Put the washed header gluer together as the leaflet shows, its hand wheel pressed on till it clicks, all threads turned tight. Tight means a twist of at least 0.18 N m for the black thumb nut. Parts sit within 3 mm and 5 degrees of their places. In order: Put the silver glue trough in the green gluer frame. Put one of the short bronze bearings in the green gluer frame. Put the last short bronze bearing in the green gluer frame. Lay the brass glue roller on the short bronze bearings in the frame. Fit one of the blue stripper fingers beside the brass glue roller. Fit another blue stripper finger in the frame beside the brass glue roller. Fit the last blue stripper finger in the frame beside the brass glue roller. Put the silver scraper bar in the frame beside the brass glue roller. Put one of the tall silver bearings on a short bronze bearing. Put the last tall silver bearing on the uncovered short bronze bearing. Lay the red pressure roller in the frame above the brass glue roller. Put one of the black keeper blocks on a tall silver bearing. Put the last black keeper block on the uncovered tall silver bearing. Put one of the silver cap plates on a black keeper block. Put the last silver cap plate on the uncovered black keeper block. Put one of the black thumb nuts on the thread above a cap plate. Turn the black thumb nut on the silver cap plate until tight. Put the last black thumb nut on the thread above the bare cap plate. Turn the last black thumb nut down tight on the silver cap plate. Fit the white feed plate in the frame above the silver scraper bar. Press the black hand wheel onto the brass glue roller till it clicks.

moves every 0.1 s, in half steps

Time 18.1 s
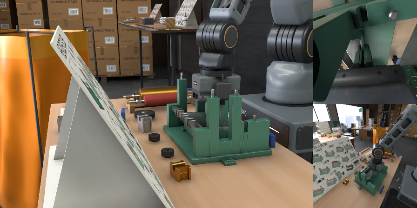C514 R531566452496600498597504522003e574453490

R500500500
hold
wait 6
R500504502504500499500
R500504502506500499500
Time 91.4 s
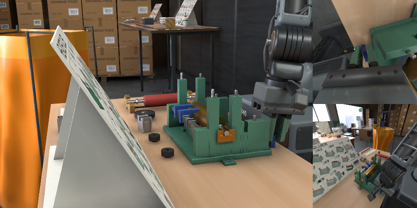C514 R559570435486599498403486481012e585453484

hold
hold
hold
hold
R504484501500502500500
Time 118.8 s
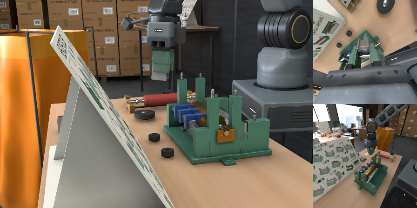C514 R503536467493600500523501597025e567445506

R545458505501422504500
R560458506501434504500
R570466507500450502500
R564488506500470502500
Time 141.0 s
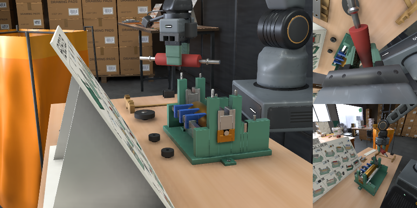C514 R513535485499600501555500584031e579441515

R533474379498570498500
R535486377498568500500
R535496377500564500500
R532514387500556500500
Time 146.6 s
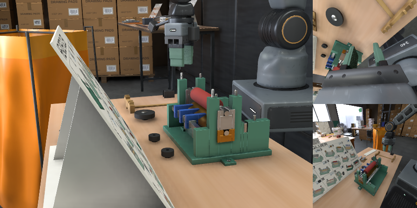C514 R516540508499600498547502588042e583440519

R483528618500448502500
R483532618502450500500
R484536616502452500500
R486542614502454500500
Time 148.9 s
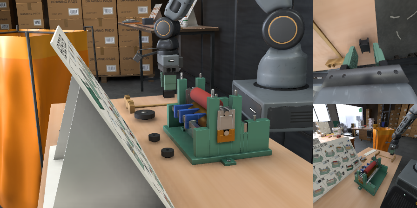C514 R508568555499600500483500598042e555450536

R500530502
R498520500
R500510500
hold
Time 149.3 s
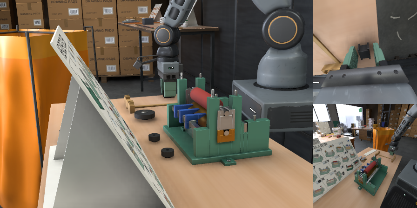C514 R508573555499600500483500598042e552453538

hold
R500500500500500500471
hold
hold
hold
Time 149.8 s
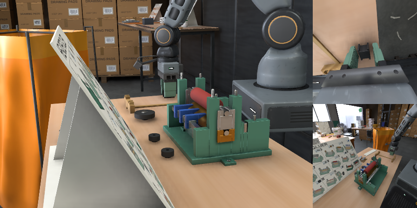C514 R508573555499600500483500598035e552453538

hold
hold
hold
hold
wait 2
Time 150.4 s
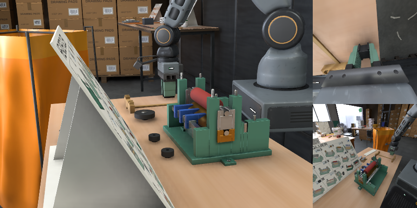C514 R508573555499600500483500598024e552453538

R500484498
R501466492
R505456469
R507456442500500502500
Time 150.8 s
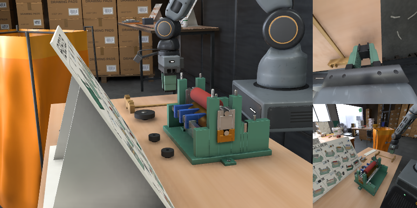C514 R509566551499600500483500598024e556449535

R509452418
R512448399498498502500
R513446391
R512448387498498502500
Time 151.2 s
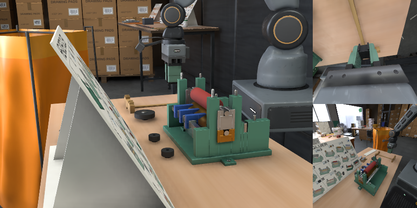C514 R511555530497600500482499598024e568443525

R514450384498498502500
R514452384497496505500
R514454384
R512454385496498503500
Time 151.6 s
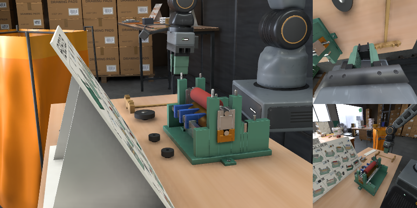C514 R515545505494600499480499598024e580441519

R511456383496498503500
R513458382496498503500
R514462384496498503500
R511468391498498502500
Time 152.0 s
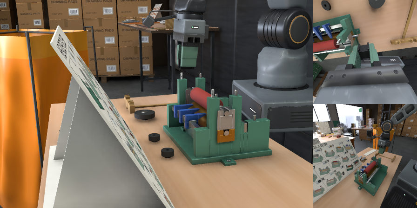C514 R518536481492600498478500598024e584440517

R509480407498498502500
R507494430
R504514461
R500528486
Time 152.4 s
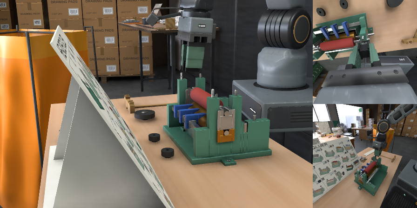C514 R519536469491600497478501597024e581441513

R500522498
R500508500
hold
hold
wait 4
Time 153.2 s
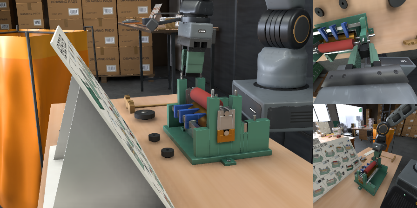C514 R519538469491600497478501597024e580441512

R500502500501500504500
R500504502
R500506502501500504500
R498504500
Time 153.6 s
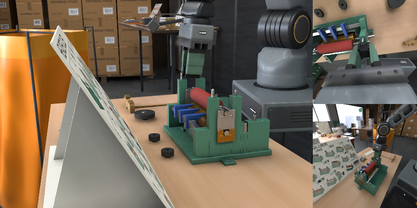C514 R519539469488599497478500597024e580441512

R500504500
R500504500
R502502502
R504502501500500498500
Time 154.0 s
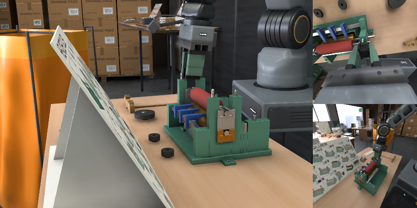C514 R520540469488599497478500597024e580441512

R502502500
R500506500501500494500
R500506500502500488500
R498508500502500488500
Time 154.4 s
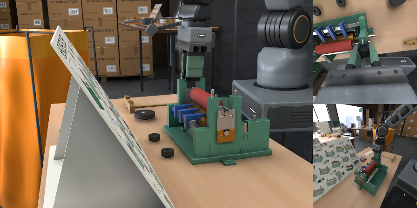C514 R519541469494600498478500597024e578442511

R498510500503500491500
R500512500
R500512500
R500510500
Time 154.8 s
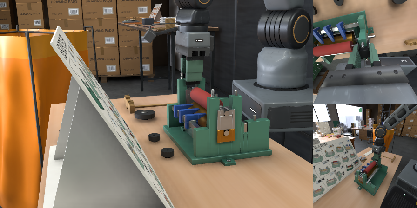C514 R519544469497600499478500597024e575442509

R500510500
R500510500
R500510500
R500508500
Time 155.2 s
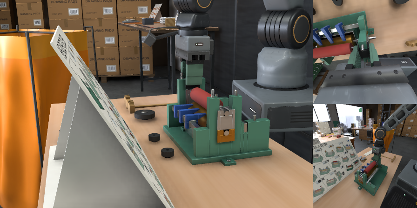C514 R519546469497600499478500597024e574443508

hold
hold
R500502500500500500510
R500502500500500500509
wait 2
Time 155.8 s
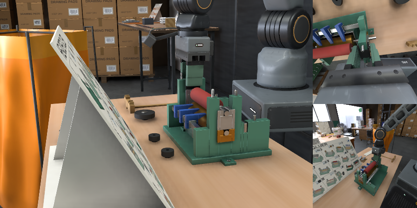C514 R519546469497600499478500597033e574443508

hold
hold
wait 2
R500476502
R498454500500500500509
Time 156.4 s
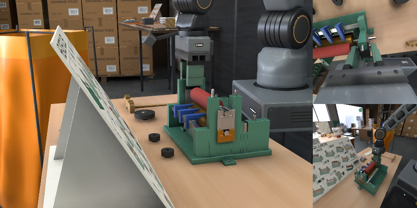C514 R519545469497600499478500597033e575443509

R484446499498498500500
R465452498496498499500
R434470494493500497500
R407488491491500497500
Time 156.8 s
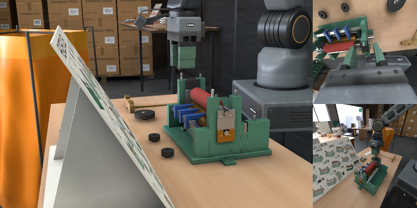C514 R512535468498600496477503597042e574442510

R389510488491498495500
R384524486489498496500
R384536484487498496500
R386544484488498498500
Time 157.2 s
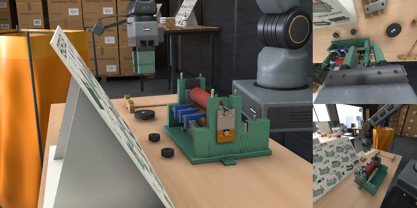C514 R488539465502599489476511596042e555451504

R390550483486498498500
R392554481485498496500
R394558481487498496500
R397562480488498498500
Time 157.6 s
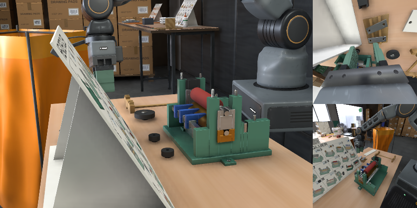C514 R465550461505598480475521594042e535468499

R406560481490498500500
R416556481492500499500
R439544484494500499500
R460530488
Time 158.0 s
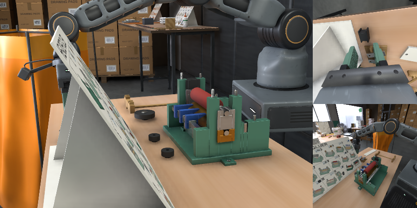C514 R448561458508596474474527593042e522491497

R479514493
hold
R500502500498500500500
hold
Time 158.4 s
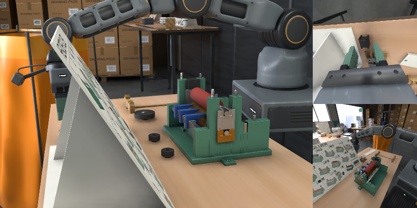C514 R445563457507596473474528593042e520497497

R500500500
hold
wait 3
R501512492
R503526483502500500500
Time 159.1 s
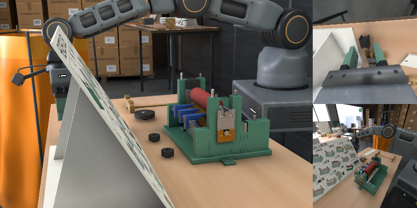C514 R445563456507596473474528592042e520497497

R503536483
R500536490
R500530498
R500520500
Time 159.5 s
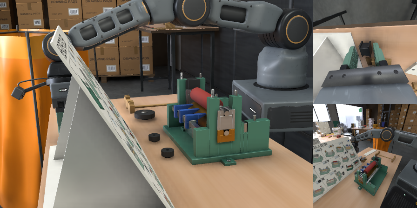C514 R446571454508596474474527593042e519502495

hold
R500502500
R500500500
R500500500500500502471
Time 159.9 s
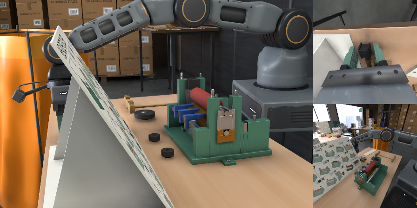C514 R446572454507596474474527593042e519502495

hold
hold
hold
hold
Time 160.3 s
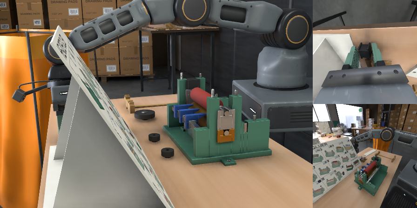C514 R446572454507596474474527593031e519502495

hold
hold
hold
hold
hold
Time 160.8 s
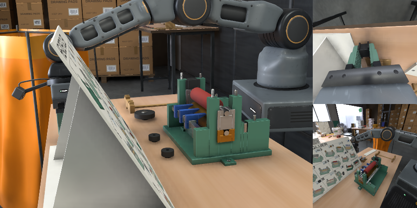C514 R446570454506596474474527593024e519501495

R501492504
R500472510
R499454516
R502452524
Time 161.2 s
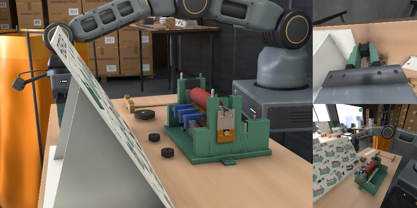C514 R446564456506596474474527593024e520498496

R516452538502500500500
R536448549504500501500
R563438540505502503500
R586434518507502503500
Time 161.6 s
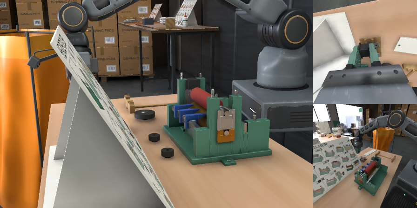C514 R455553465504597476474524594024e527479501

R600436492509502505500
R605442471509502505500
R604450453509500505500
R602454443511500504500
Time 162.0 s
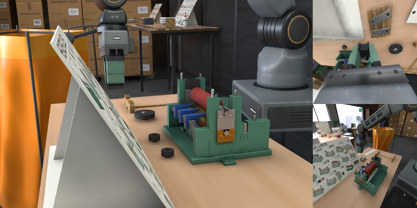C514 R477541458500598482474517595024e545459500

R599460437511502504500
R600464431509502505500
R600468427509502505500
R597472425509502505500
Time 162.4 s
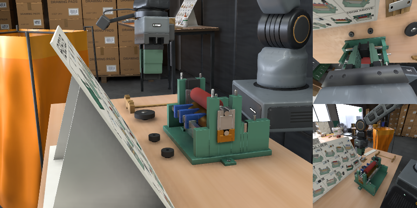C514 R498534444496599489476509597024e560450498

R597478423509502505500
R597484423509502505500
R597490425507502503500
R594496428507502503500
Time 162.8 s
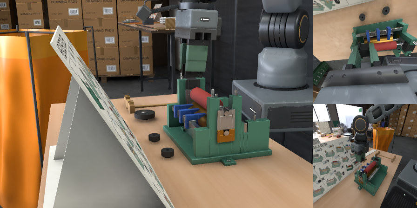C514 R519531429492600495477503597024e569448494

R582506442505502503500
R564516457
R537526478502500500500
R515532492
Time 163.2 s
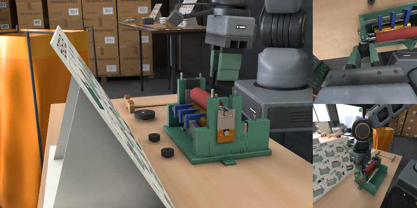C514 R530535421490600498478500597024e573449489

R502522500
R500508500
hold
R500500500
hold
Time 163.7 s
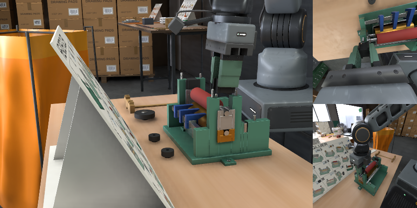C514 R530537421491600498478500597024e573450488

hold
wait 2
R500502500498500498500
R502506500494498499500
R502508500494498499500
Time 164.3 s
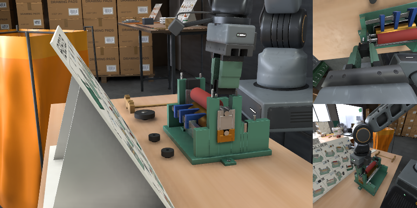C514 R531538421491599495477503597024e573449488

R500508500
R500506500
R500506500
hold
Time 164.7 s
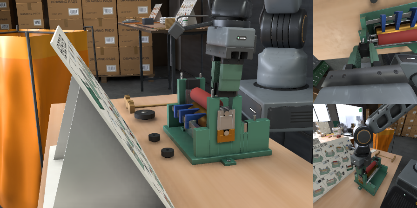C514 R531539421492599494477504597024e572449488

R502502502
R504502501500500498500
R502502502501500496500
R500504500501500492500
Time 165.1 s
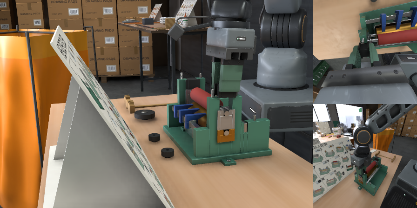C514 R531539421493600495477504597024e572450488

R500508500502500489500
R500508500502500489500
R498510500503500491500
R498512500
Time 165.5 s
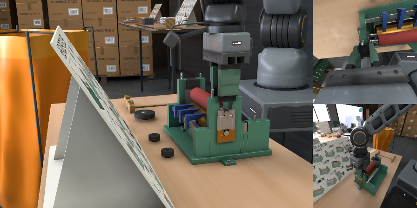C514 R531542421500600496477504597024e570451486

R500512500
R500510500
R500510500
R500510500
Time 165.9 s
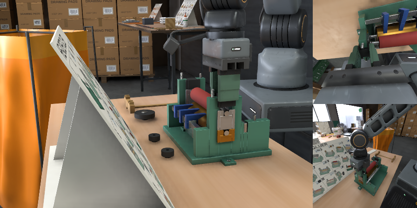C514 R531544421500600496477504597024e569452485

R500510500
R500508502
hold
hold
